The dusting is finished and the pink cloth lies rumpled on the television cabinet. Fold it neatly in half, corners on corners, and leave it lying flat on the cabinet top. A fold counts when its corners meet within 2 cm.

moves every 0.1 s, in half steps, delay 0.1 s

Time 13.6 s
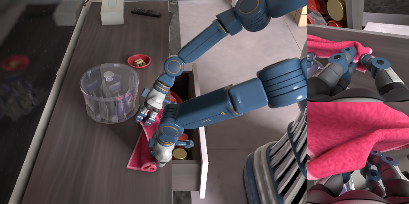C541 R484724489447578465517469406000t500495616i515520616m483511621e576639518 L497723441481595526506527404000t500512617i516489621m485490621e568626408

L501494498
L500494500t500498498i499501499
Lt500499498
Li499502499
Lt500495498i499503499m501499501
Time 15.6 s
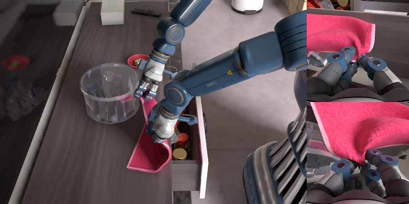C541 R485686480458585468521475405000t500495616i515520616m483511621e567597523 L495687432467592522505524403000t500508616i517488621m484493619e567591394

R477408454507496492500 L465422459497498516500
R472412451504508501500 L461426458497504514500
R461416451500514506500 L454428455499508510500
R453422451500514506500 L449430458499510508500
R445436456498512512500 L442438458498512506500
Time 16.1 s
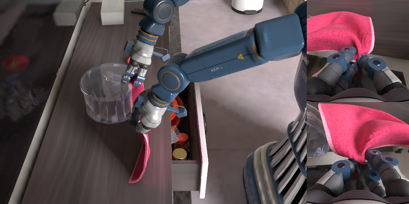C541 R477661467459587473517478404000t500495616i515520616m483511621e566587511 L484666420456588520499522403000t500508616i517488621m484493619e571580387

R442454464496510520500 L437442460498512506500
R446472480493506527500 L433452467499510510500
R451484488491502533500 L431462473500508519500
R453494497492502537500 L432478482498504525500
R452500499492500537500 L434490490498502531500
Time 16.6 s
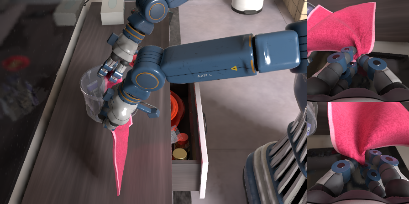C541 R462652460438574472516477404000t500495616i515520616m483511621e565591501 L466653411449582524488521403000t500507616i517488621m484493619e569589388

R456502500491500533500 L437496498497500533500
R461504502492500529500 L444500498499498529500
R473502499494500523500 L458500501499500523500
R483502501497500516500 L475502500499500515500
R491498501499500508500 L488500498
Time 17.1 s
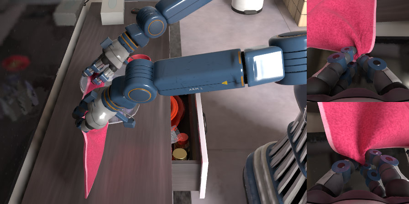C541 R452653460422554468522476406000t500495616i515520616m483511621e565601500 L452652410431569523483516403000t500507616i517488621m484493619e566601396

R497498501 L496498501499500504500
hold
hold
hold
R506504500501500496500 L508506501501500496500
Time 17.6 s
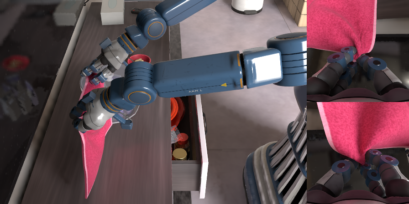C541 R451653460420551468523476406000t500495616i515520616m483511621e565603499 L451653410429566523483515403000t500507616i517488621m484493619e566603398

R515512501501500490500 L519514500501500490500
R527522501505500479500 L532526498501500479500
R540530501508500471500 L544536500501500471500
R544534500507500466500 L550542502502500469500
R544536500507500466500 L551542500501500471500
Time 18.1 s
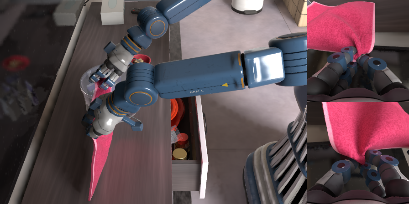C541 R456658460429563470520476405000t500495616i515520617m483511621e565600500 L457658410439576524485518403000t500507616i517488621m484493619e566602396

R546536501508500469500 L552542501499500477500
R549536499507500473500 L555540499501500485500e517488451
R553538499504500482500 L559540501501500492500
R559544499504500489500 L559540501
R565544503503500492500e500462525 L559542501
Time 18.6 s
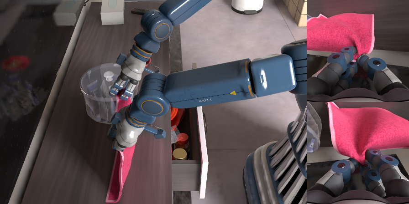C541 R471670460448582474513478403000t500495616i515520617m483511621e565596501 L473671410454586524489521403000t500507616i517488621m484493619e569599386

R563542500500500494500e502466513 L559542499
R563544500501500492500e503472499 L561540501
R563544500503500492500 L561540501
R563542502502500494500 L559538501501500498500
R565544501501498492500 L559542501500500494500
